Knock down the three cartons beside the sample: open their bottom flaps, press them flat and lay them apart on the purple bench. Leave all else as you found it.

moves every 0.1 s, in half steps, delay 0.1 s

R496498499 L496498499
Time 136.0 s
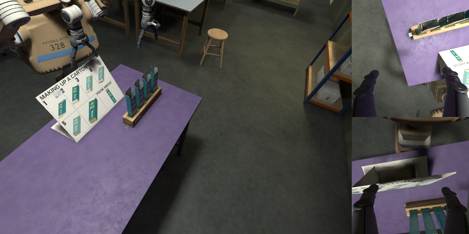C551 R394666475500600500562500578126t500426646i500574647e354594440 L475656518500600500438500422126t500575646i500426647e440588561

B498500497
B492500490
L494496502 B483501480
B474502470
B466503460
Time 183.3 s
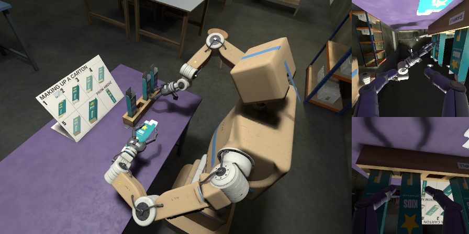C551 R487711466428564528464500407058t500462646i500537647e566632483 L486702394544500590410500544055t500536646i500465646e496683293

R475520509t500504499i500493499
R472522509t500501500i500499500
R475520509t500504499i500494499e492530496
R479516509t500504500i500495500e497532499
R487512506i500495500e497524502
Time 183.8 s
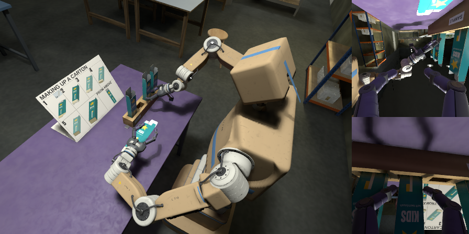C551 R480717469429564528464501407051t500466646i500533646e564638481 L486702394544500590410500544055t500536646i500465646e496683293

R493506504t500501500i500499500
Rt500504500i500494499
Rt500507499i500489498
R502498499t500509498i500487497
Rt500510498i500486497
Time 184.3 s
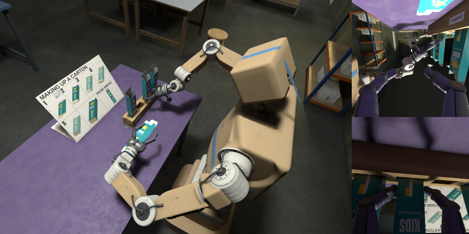C551 R478719470428564528464500407047t500467646i500531646e564639481 L486702394544500590410500544055t500536646i500465646e496683293

R502496499
R502482499
R502462499
R503436501
R504414499499502498500
R513408494496504498500e512442499
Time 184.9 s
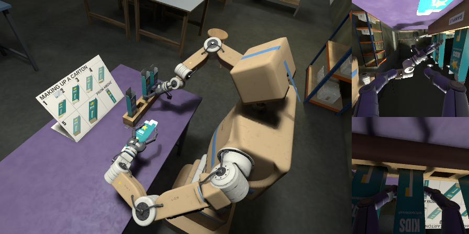C551 R478710470428564527464500407047t500468646i500531646e566633483 L486702394544500590410500544055t500536646i500465646e496683293

R524418486491508497500e509444496
R547440473478516493500e511456498
R565462461466524489500e508466497
R556482455457532486500
R537494451450538483500
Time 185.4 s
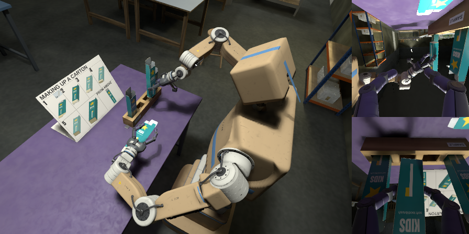C551 R489694463435573524452486413047t500468646i500531646e569622483 L486702394544500590410500544055t500536646i500465646e496683293

R523502448446542481500
R516504448443542480500
R515504451443540480500
R515504451443540480500
R515504451443542480500
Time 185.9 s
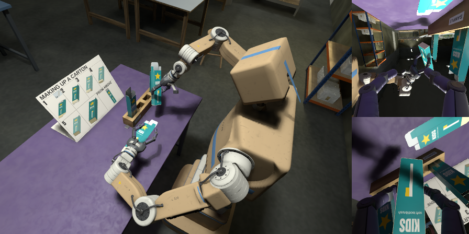C551 R494696450455589504422462450047t500468646i500531646e566624481 L486702394544500590410500544055t500536646i500465646e496683293

R515506451444542482500 L503496501
R517506453443540483500 L506496506
R518506454443540483500 L511496512
R516506456444540482500 L516496523
R517506453444540482500e518542519 L519496533
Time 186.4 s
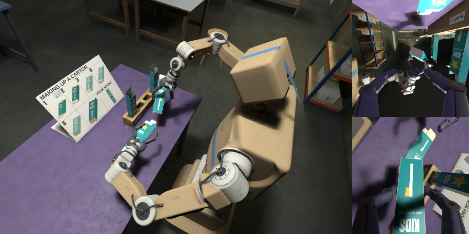C551 R498698437466590472406465503047t500468646i500531646e568633485 L487702396544500590410500544055t500536646i500465646e496683295

R518506454446538483500 L521498534e497504524
R518506459449536486500 L519498533
R512504468462528490500 L514496524
R510504479474516493500 L511498517
R504500488486508497500 L506496506501500502500
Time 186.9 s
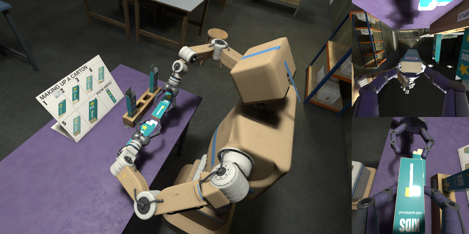C551 R501700426464578448410487542047t500468646i500531646e574644490 L491702404544500590410500544055t500536646i500465646e497685299

hold
hold
hold
L506498508500500507500
L510500515500502514500
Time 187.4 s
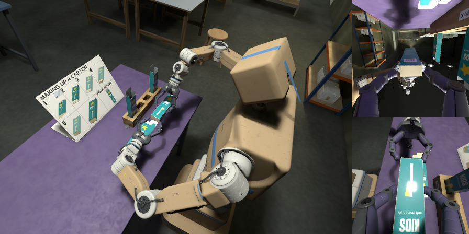C551 R501700425464576446411490545047t500468646i500531646e574644490 L491702405544501590410498544055t500536646i500465646e497685299

L512500518502502518500
L510500515501500516500
L508498509
hold
hold
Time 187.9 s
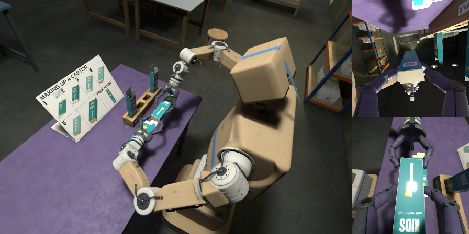C551 R501700425464576446411489545047t500468646i500531646e574644490 L493703409545505589411489545055t500536646i500465646e496684301

Lt500494500i500506500
Lt500499500i500502500
Lt500495499i500507499
Lt500499500i500502500
Lt500494499i500507499
Lt500493499i500509499
